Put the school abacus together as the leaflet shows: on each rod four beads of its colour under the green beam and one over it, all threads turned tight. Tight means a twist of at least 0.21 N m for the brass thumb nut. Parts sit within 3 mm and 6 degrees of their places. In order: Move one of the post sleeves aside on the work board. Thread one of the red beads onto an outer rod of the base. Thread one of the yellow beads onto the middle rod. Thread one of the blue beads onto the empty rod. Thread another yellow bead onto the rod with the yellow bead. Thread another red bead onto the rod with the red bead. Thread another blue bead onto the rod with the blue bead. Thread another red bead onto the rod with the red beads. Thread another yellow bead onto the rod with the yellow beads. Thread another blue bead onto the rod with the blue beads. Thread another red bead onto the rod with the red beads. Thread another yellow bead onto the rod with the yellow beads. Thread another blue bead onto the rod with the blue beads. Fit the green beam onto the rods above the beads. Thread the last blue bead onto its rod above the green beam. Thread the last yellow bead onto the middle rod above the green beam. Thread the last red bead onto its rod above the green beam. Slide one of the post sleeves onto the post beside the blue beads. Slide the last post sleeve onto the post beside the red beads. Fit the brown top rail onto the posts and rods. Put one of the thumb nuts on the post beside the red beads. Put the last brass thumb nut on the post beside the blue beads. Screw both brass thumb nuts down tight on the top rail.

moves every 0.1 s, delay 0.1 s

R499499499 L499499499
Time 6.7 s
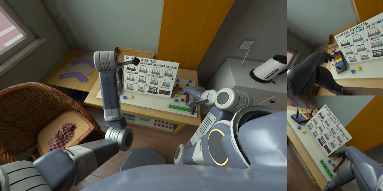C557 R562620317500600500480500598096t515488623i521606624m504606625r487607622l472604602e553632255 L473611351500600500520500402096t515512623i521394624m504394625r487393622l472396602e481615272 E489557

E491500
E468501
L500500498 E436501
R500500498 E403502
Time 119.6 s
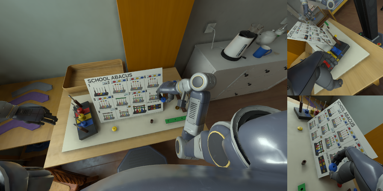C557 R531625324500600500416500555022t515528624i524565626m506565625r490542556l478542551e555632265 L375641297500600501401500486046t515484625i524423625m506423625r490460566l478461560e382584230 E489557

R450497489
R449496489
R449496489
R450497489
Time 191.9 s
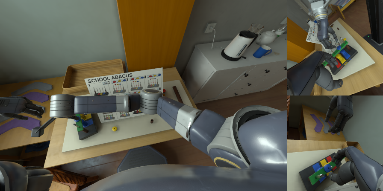C557 R418624301500600500415500553034t515522624i525571625m507571625r490543557l478541551e515596306 L375618297501600500404501472046t515484625i524423626m506423625r490460566l479461560e381579226 E489557

R551496510r500499504 L531491505
R555502510r500500504l500500502e544519509 L543488507500498500500e502505496
R555503511r500500502l500500502e545518506 L550487508500497500500e502504497
R555503511r500500502e545519500 L552490508500497500500e502506499
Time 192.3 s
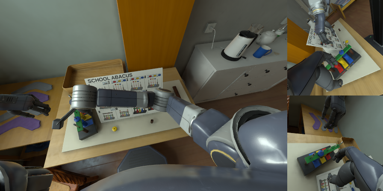C557 R438620306499600500415499553045t514516624i524577625m507577625r490541563l478539556e530602311 L386615299500600500405500470046t515484625i524423626m506423625r490460566l479461560e382581225 E489557

R555503510r500500502e546519495 L552494507500497500500e503508502
R554503511r500500502l500500502e546518491 L553500505500497499500e504510503
R554503511r500499501e546517486 L553506504501497499500e504512503
R555503511r500499501l501500501e545517481 L552513501501497500500
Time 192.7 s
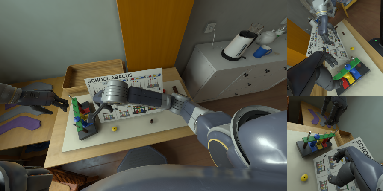C557 R461621311499600500415499553046t514516624i524577625m507577625r490541565l478539558e550610309 L409613303500600500406500466046t515484625i524423626m506423625r490460566l479461560e383584225 E489557

R555503510e544516476 L550519498500497500500
R554503510e541515471 L546526496
R554503511e538514466 L542531494500498500500
R554503511e533512463 L538535493501498500500
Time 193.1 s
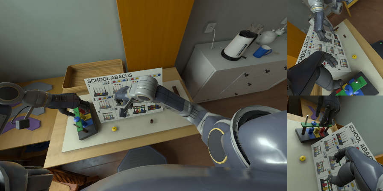C557 R484622316499600500415499553046t515516624i524577625m507577625r490540566l479539559e569618298 L430622303500600500407499462046t515484625i524423626m506423625r490460566l479461560e386591225 E489557

R554503511e528510461 L535538491501498500500
R554503511500499499500 L534540490
R554502511 L533540490500499500500
R554502511 L533540491500498500500
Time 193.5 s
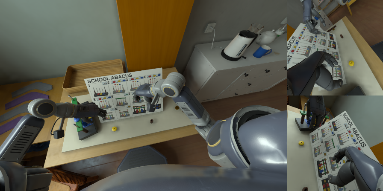C557 R508624321500600500415499553046t515516624i524577625m507577625r490540566l479539559e582623280 L446639300499600500408499460046t515484625i524423626m506423625r490460566l479461560e392601222 E489557

R554503511 L531539491
R554503512 L523535493
R554503512e513497483 L515529495
R552506515e515495488 L507517497500499500500
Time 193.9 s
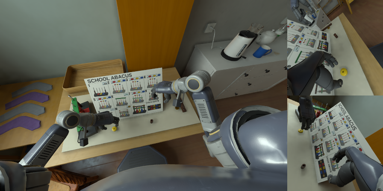C557 R528625325500600500415499553046t515516624i524577625m507577625r490540566l479539559e586625267 L457654296499600500409499458046t515484625i524423626m506423625r490460566l479461560e399608220 E489557

R550509518e515494494
R543514525e514493500
R534520532500499500500
R517527537
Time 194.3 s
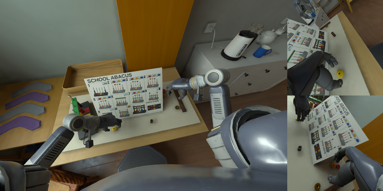C557 R552629335500600500415500553046t515516624i524577625m507577625r490540566l479539559e592622264 L460660296499600500410499457046t515484625i524423626m506423625r490460566l479461560e400610219 E489557

R501531540
R488532539501499499500
R480532537 L500500499
R476532536501499500500 L500500499
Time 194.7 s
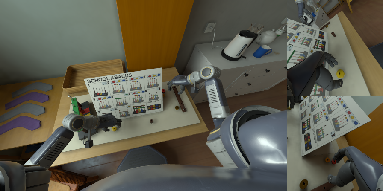C557 R555642352500600499414500551046t515516624i524577625m507577625r490540566l479539559e594619272 L460660296499600500410499457046t515484625i524423626m506423625r490460566l479461560e400610219 E489557

R476531535501499500500e495493529 L500500499
R481529527
R487526517
R493516507
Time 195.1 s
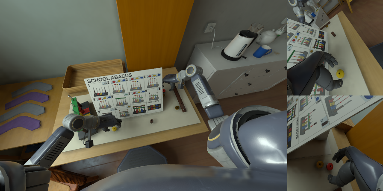C557 R546656367500600499413500550046t515516624i524577625m507577625r490540566l479539559e591616284 L460660295499600500410499457046t515484625i524423626m506423625r490460566l479461560e400610219 E489557

R497505501
hold
hold
hold
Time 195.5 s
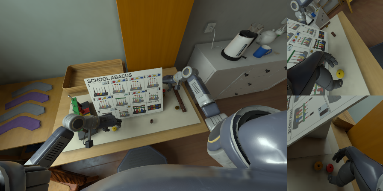C557 R545660369500600500413500550046t515516624i524577625m507577625r490540566l479539559e590617285 L460660295499600500410499457046t515484625i524423626m506423625r490460566l479461560e400609219 E489557

hold
R499499499
L500500499
R499499499
hold
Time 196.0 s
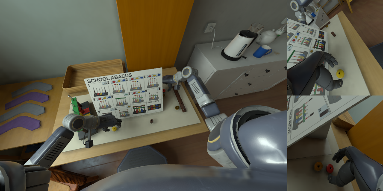C557 R544660369500600500413500550046t515516624i524577625m507577625r490540566l479539559e590617285 L460660295499600500410499457046t515484625i524423626m506423625r490460566l479461560e400610219 E489557

hold
hold
L499507499501500499500t500491500i500509500m500508500
L499514500t500487500i500512500m500512500
L500514500t500488500i500513500m500512500
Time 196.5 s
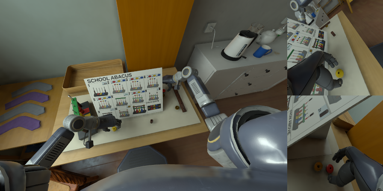C557 R544660369500600500413500550046t515516624i524577625m507577625r490540566l479539559e590617285 L460662296500600500410500457037t515480625i524428626m506427625r490460566l479461560e400610218 E489557

L501510499t500495500i500506500m500505500
R500500499 Li499501500m500500499
Lt501492498i499503499m500501499r500500499l500500499
Lt502486496i499506498m500505498r500500497l501500497
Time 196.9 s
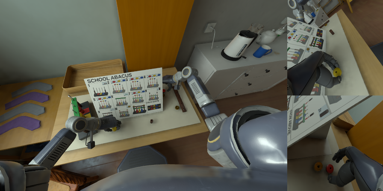C557 R544660369500600500413500550046t515516624i524577625m507577625r490540566l479539559e590617285 L460665296500600500410500457025t515474625i524435626m506434625r490460566l479461560e401610218 E489557

Lt502483495i499508497m500506498
Lm500506498r500500497l501499497
Lt502484496i498509498m500507498r500500497l501500497
L500500499l500500498
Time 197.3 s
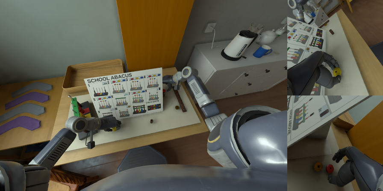C557 R544660369500600500413500550046t515516624i524577625m507577625r490540566l479539559e590617285 L460666296500600500410500457022t515472624i524435625m506435625r490460562l479461556e401610218 E489557

L500498499r500500497l500500498
L499488499
L498476500i499510497r500499497l500499498
L494470502
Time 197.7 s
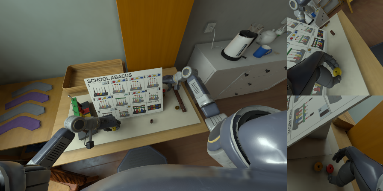C557 R544660369500600500413500550046t515516624i524577625m507577625r490540566l479539559e590617285 L459662296500600500410500457022t515472624i524435626m506435625r490460559l479461554e401610218 E489557

L487469505500499500500
L477469509500498500500r500499499l500499499
L469468512500498500500
L466468514500497500500
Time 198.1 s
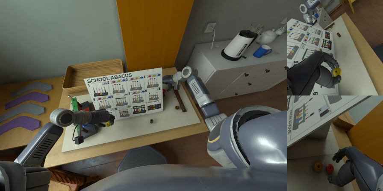C557 R544660369500600500413500550046t515516624i524577625m507577625r490540566l479539559e590617285 L452648299500600501410500456022t515472624i524435626m506435625r490459557l478459552e397606220 E489557

L465469514500497500500r500499499l500499499
L464470514500497500500
L464470513500497500500
L463470512500497500500
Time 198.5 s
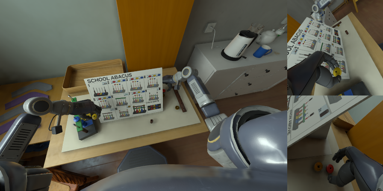C557 R544660369500600500413500550046t515516624i524577625m507577625r490540566l479539559e590617285 L436635305500600501412501452022t515472624i524435626m506435625r490458556l478458551e391600223 E489557

L462471511500497500500
L460474509500497500500
L460478506500497501500e490481504
L466487503500498501500e492485502
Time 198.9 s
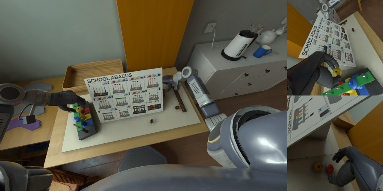C557 R544660369500600500413500550046t515516624i524577625m507577625r490540566l479539559e590617285 L421624310501600501414501448022t515472624i524435626m506435625r490458556l478458551e386593226 E489557

L475496501500498500500
L487500500
hold
hold
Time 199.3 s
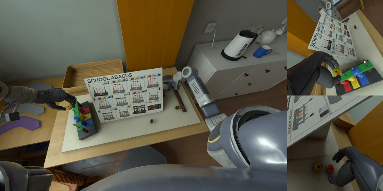C557 R544660369500600500413500550046t515516624i524577625m507577625r490540566l479539559e590617285 L410621311501600500416501446022t515472624i524435626m506435625r490458556l478458551e385589226 E489557

hold
hold
hold
L501499498
hold
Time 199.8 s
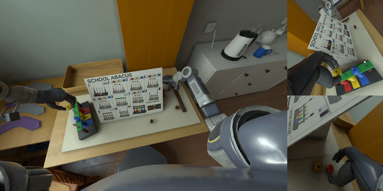C557 R544660369500600500413500550046t515516624i524577625m507577625r490540566l479539559e590617285 L410621311500600500416501446022t515472624i524435626m506435625r490458556l478458551e385589226 E489557

hold
hold
L501507500
L502514500
L502514499
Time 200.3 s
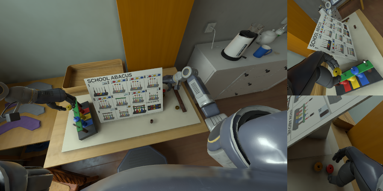C557 R544660369500600500413500550046t515516624i524577625m507577625r490540566l479539559e590617285 L410622311500600500416500446022t515472624i524435626m506435625r490458556l478458551e385590225 E489557

L500511499
L500512499
L501516499
L501520499e504505499
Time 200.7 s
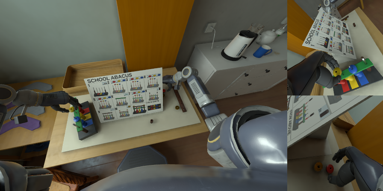C557 R544660369500600500413500550046t515516624i524577625m507577625r490540566l479539559e590617285 L410628311500600500416500446022t515473625i524436626m506436625r490458556l478458551e387593225 E489557

L501520499
L501512499
hold
hold
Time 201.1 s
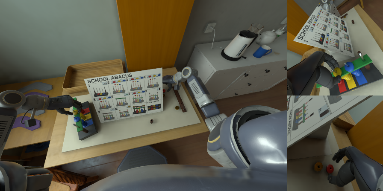C557 R544660369500600500413500550046t515516624i524577625m507577625r490540566l479539559e590617285 L410636311500600500416501446022t515473625i524436626m506436625r490458556l478458551e389596224 E489557

hold
hold
R501507499t500504500i500496500m500496500 Lt502487497i499507498m500504499
R501514499t500512500i500488500m500488500 Lt501496499i500502499m500501499
R500513498500499500500i500488500m500488500 Lt500501500i500499500m500499500
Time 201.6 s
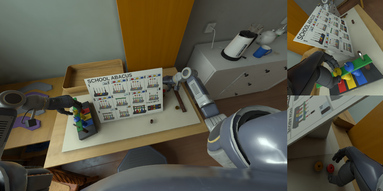C557 R544663369500600500413500550041t515518624i524575625m507575625r490540566l479539559e589617285 L410636311500600500416501446022t515473625i524436626m506435625r490458556l478458551e389596224 E489557

R501509499t500511500m500493500 L501496499t500502500i500498500m500498500
R501504499t500503500i500495500m499495500 L501482499t500503500i500497500m500497500
Rt501502499i500498499m499498499 L499468500t500504500i500496500m500496500
Rt501508498i499496499m500496498r500500498l500500498 L491460504t500509500i499489500m500490500r500500503l501502504
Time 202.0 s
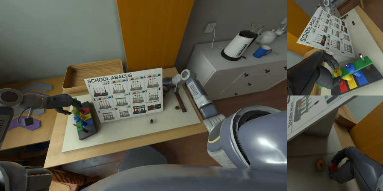C557 R544666369500600500413500549024t514526625i524565626m506565626r490540566l479539559e589618285 L410631311500600501416501446028t515476625i525433625m506433625r490458556l478458551e388595224 E489557

Rt502514496i499494498m500494497r500500497 L481461508r500501504l500501503e486476514
Ri499493498r500500497l501500497 L467473514499499500500t500505500r500500505l501502506e487476518
R500500499t501515496i499492498m500493498r500500497 L457488520499498500500r500500504l500500503e491482522
Rr500500497l501500498 L454500523500497500500r499500504l500500503e494487525
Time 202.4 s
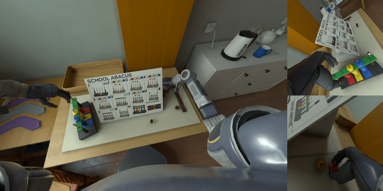C557 R544666369500600500413500549022t515528624i524565625m506565625r490540563l479539557e588618285 L399617316500600500417500445046t515484625i524423626m507424625r490458561l478460556e382586230 E489557

R500498499r500500497l500500498 L455509524501496501500l500500502e496489526
R501486498r500500497l500500498 L459518525500491501500r500500502
R503473497 L462524525500487501500r500500501
R507467490500502500500r500501497l500501498 L466530524500486501500r500501501l501500501
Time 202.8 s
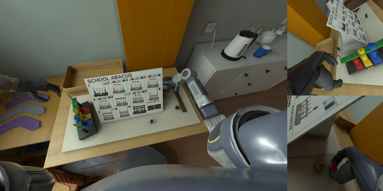C557 R544663368500600500413500549022t515528624i524565625m507565625r490540560l479540554e589618284 L382621326501600500421500439046t515484625i524422626m507423625r490458564l478460558e381581240 E489557

R513467481500504500500e510500486 L470533522501486501500
R519469470500505500500e509505475 L477530518501488501500r500501501
R523471462500506500500r499501499l500501499e504509468 L485523512500492501500r500501501l500501501
R520471458500507501500e498511466 L493513506500496501500
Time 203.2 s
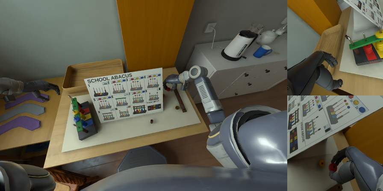C557 R549649360500600501416500553022t515528624i524565625m507565625r491541558l479541552e593618277 L369634336501600500435500424046t515484625i524422626m506423625r490459565l479460559e383583250 E489557

R513470456499507500500e493510468
R499471455499507500500r500501499l500501499e487510474
R485474457499506500500
R471479463499501500500
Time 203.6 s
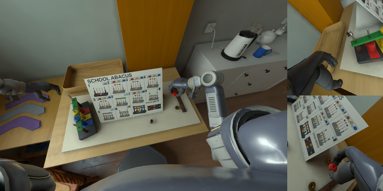C557 R553635340500600502423499563022t515528624i524564625m507565625r490542557l478542551e589624263 L367637338500600500437500422046t515484625i524422626m506423625r490460566l478461560e384584253 E489557

R460484469499496500500
R452490476499494500500
R449493480499495500500
R448494483499495500500e498499518
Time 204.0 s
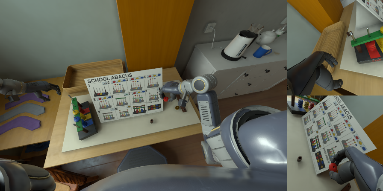C557 R538629329500600501420500560022t515528624i524564625m507565625r490542556l478542551e582627261 L367637338500600500437500422046t515484625i524422626m506423625r490460566l478461560e384584253 E489557

R448495484500496501500e499497524
R448495484500496501500e497496529
R448495484500496501500e494494536
R448495484500496501500e490492541
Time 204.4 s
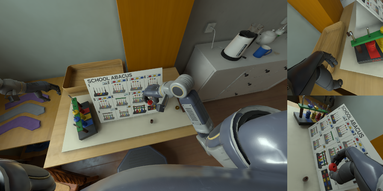C557 R512627321500600500416500554022t515528624i524564625m507565625r490542556l478542551e581626271 L367637338500600500437500422046t515484625i524422626m506423625r490460566l478461560e384584253 E489557

R448495485500496501500e483490544
R447495486500496501500e476487545
R447495488500496501500e470484543
R447495490500496501500
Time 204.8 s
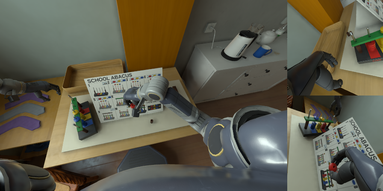C557 R491625316501600500413500550022t515528624i524564625m507565625r490542556l478542551e574621290 L367637338500600500437500422046t515484625i524422626m506423625r490460566l478461560e384584252 E489557

R446495492500496501500
R446495495
R446495497
R446495500e456477519
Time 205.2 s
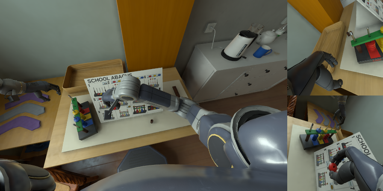C557 R464622313501600500411501546022t515528624i524564625m507565625r490542556l478542551e556613306 L367637337500600500437500422046t515484625i524422626m506423625r490460566l478461560e384584252 E489557

R446496503e457476515
R447496506e457477509
R448496508e457476505
R448496509
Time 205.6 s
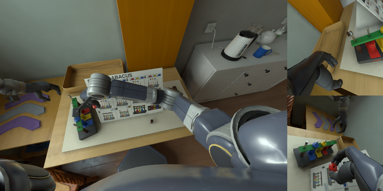C557 R443621314501600500411501546022t515528624i524564625m507565625r490542556l478542551e537603312 L367637337500600500437500422046t515484625i524422626m507423625r490460566l478461560e384584252 E489557

R447496510
R447497511
R450497511
R459501509
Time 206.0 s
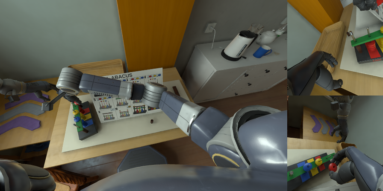C557 R419619318501600500411501546022t515528624i524564625m507565625r490542556l478542551e517592310 L367637337500600500437500422046t515484625i524422626m506423625r490460566l478461560e384584252 E489557

R471506507
R486505504
hold
hold
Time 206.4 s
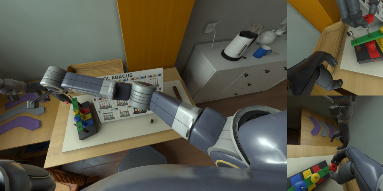C557 R405620320500600500411500546022t515528624i524564625m507565625r490542556l478542551e506584305 L367637338500600500437500422046t515484625i524422626m506423625r490460566l478461560e385584252 E489557

hold
hold
R502500500501500500500
R502504500
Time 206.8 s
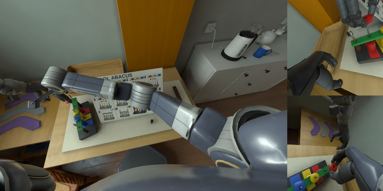C557 R405621321500600500411500546022t515528624i524564625m507565625r490542556l478542551e506585305 L367637337500600500437500422046t515484625i524422626m506423625r490460566l478461560e385584252 E489557

R502511499
R502515499
R502512499
R501511499
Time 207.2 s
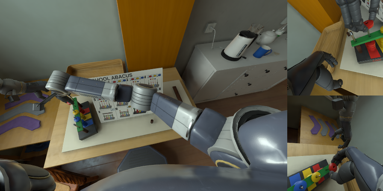C557 R405626321500600500411500546022t515528624i524564625m507565625r490542556l478542551e507587305 L367637337500600500437500422046t515484625i524422626m506423625r490460566l478461560e385584252 E489557

R501514499
R501518499
R501520499e500504498
R502516499
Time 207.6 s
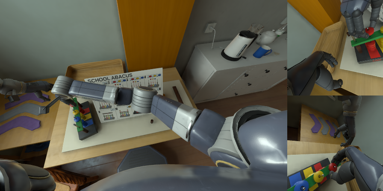C557 R405633321500600501411500546022t515528624i524564625m507565625r490542556l478542551e507589303 L367637338500600500437500422046t515484625i524422626m506423625r490460566l478461560e384584252 E489557

R502507499
hold
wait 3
R502499499
R503499499
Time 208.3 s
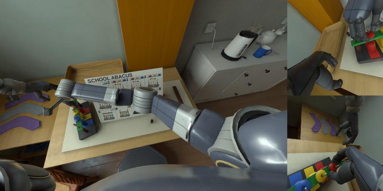C557 R405636321500600501411500546022t514528624i524564625m507565625r490542556l478542551e507590303 L367637338500600500437500422046t515484625i524422626m506423625r490460566l478461560e384584252 E489557

hold
Rt502514496i498491497r500501499
hold
hold
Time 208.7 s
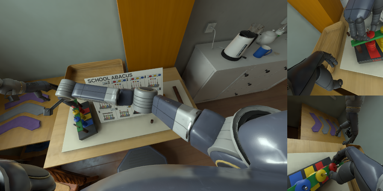C557 R406636321500600501411500546022t515528624i524564625m507565625r490542556l478542551e508590303 L367637337500600500437500422046t515484625i524422626m507423625r490460566l478461560e385584252 E489557

R502498499t501507499i499496499m500496499
Rt499500500i501500500m500499500r500499500
Rt500498500i500501500m500501500
R502496499t500497500i500502500m500503500
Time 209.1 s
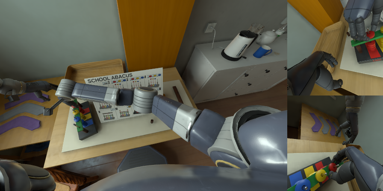C557 R406636321500600501411500546024t515527624i524566625m507565626r490542556l478542551e508590303 L367637337500600500437500422046t515484625i524422626m506423625r490460566l478461560e385584252 E489557

R502483499t500497500i500503500m500504500
R503470499t500493500i500509500m500509500r500499502l500499501
R509465497500498500500t500493500i500509500m500509499r500499506l501497503
R519468494500496500500r500499505l501497505
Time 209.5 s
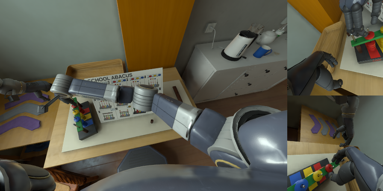C557 R406627321500600501411500546036t515521624i524572626m507573626r490541557l478542551e508588305 L367637337500600500437500422046t515484625i524422626m506423625r490460566l478461560e385584252 E489557

R533484490500492500500m500502500
R545501487500489499500r500501504l500500505e537522514
R550510485500488499500e542525510
R550511484499488500500e543526505
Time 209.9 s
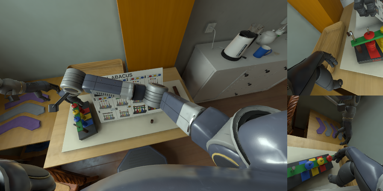C557 R421622317500600501406499534044t515518624i524577625m507577625r490541563l479539557e519593311 L367637338500600500437500422046t515484625i524422626m506423625r490460566l478461560e385584252 E489557

R550511484499488500500r500500502l500500502
R550511485500488499500
R550512485500488499500r500499501
R550512486499488499500
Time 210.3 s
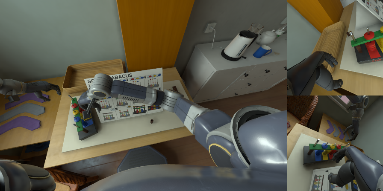C557 R442627310499600501401499517044t515518624i524577625m507576625r490541565l478539560e538605311 L367638337500600500437500422046t515484625i524422626m506423625r490460566l478461560e384584252 E489557

R551513487499487499500e543519486
R551513489500487499500
R550514491500488499500
R549515492499488499500
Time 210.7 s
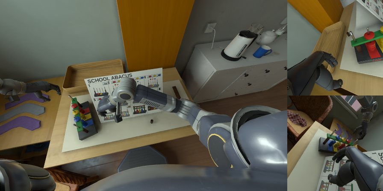C557 R464632306499600501400499499044t515518624i524577625m507576625r490540566l478539560e557615304 L367638337500600500437500422046t515484625i524422626m506423625r490460566l478461560e384584252 E489557

R550516494499490499500
R550516496500492499500e533515461
R550517498500492500500e529512460
R550519501499492499500
